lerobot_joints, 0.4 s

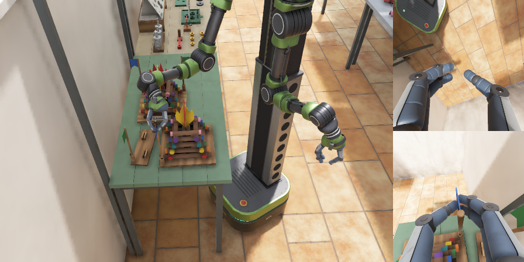R joints -6 17 84 64 -96 28, 624 21 1117, 52 67 -53, 81 -58 6, 0, tips 0 -7 144, 12 6 146, -12 6 146. L joints 80 -12 129 -23 -84 -147, 98 560 1084, 0 0 -100, -46 89 0, 20, tips 0 19 145, 12 -17 146, -12 -18 147. Torso joints 818. Base. Camera 1014 1087 2203, -35 -62 -71, -85 52 -4
{"right_j1.pos": -6.3, "right_j2.pos": 16.9, "right_j3.pos": 83.9, "right_j4.pos": 64.0, "right_j5.pos": -96.3, "right_j6.pos": 28.1, "right_grip.pos": 0, "right_thumb_x.pos": 0.0, "right_thumb_y.pos": -7.4, "right_thumb_z.pos": 144.2, "right_index_x.pos": 11.5, "right_index_y.pos": 5.6, "right_index_z.pos": 145.8, "right_middle_x.pos": -11.5, "right_middle_y.pos": 5.6, "right_middle_z.pos": 146.1, "left_j1.pos": 79.8, "left_j2.pos": -11.8, "left_j3.pos": 128.7, "left_j4.pos": -22.9, "left_j5.pos": -83.7, "left_j6.pos": -147.0, "left_grip.pos": 15, "left_thumb_x.pos": 0.0, "left_thumb_y.pos": 18.9, "left_thumb_z.pos": 145.0, "left_index_x.pos": 11.5, "left_index_y.pos": -17.4, "left_index_z.pos": 146.3, "left_middle_x.pos": -11.5, "left_middle_y.pos": -18.0, "left_middle_z.pos": 146.7, "t1.pos": 817.6, "forward.pos": 0.0, "left.pos": 0.0, "turn_left.pos": 0.0}

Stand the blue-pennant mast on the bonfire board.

{"right_j1.pos": -6.3, "right_j2.pos": 16.5, "right_j3.pos": 83.9, "right_j4.pos": 63.7, "right_j5.pos": -95.5, "right_j6.pos": 28.0, "right_grip.pos": 0, "right_thumb_x.pos": 0.0, "right_thumb_y.pos": 11.8, "right_thumb_z.pos": 134.1, "right_index_x.pos": 11.5, "right_index_y.pos": -10.8, "right_index_z.pos": 137.4, "right_middle_x.pos": -11.5, "right_middle_y.pos": -11.9, "right_middle_z.pos": 137.0, "left_j1.pos": 79.8, "left_j2.pos": -11.8, "left_j3.pos": 128.7, "left_j4.pos": -22.9, "left_j5.pos": -83.7, "left_j6.pos": -147.0, "left_grip.pos": 16, "left_thumb_x.pos": 0.0, "left_thumb_y.pos": 19.0, "left_thumb_z.pos": 144.9, "left_index_x.pos": 11.5, "left_index_y.pos": -17.5, "left_index_z.pos": 146.2, "left_middle_x.pos": -11.5, "left_middle_y.pos": -18.1, "left_middle_z.pos": 146.7, "t1.pos": 817.7, "forward.pos": 0.0, "left.pos": 0.1, "turn_left.pos": 0.0}
